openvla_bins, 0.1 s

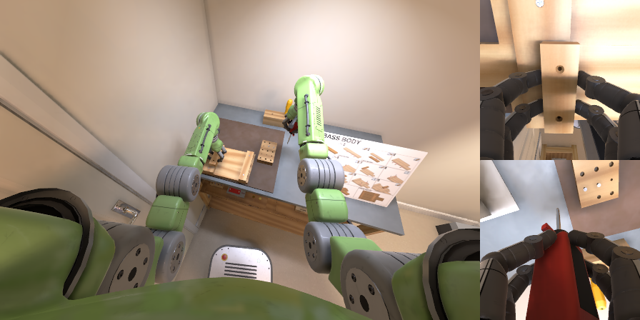R 260 -157 778, 10 35 93, -85 -46 27, 10, tips 20 -10 143, 18 16 145, -18 25 146, -18 -21 145. L -132 -18 869, 0 55 84, 96 24 -16, 28, tips 18 21 146, 18 -23 146, -18 -22 146, -18 22 145. Base. Camera 793, 0 -55 -84

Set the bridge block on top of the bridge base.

128 128 128 128 128 128 0 128 128 128 128 128 128 128 128 128 128 128 128 124 125 131 129 127 127 27 128 128 128 128 128 128 128 128 128 128 128 128 128 128 128
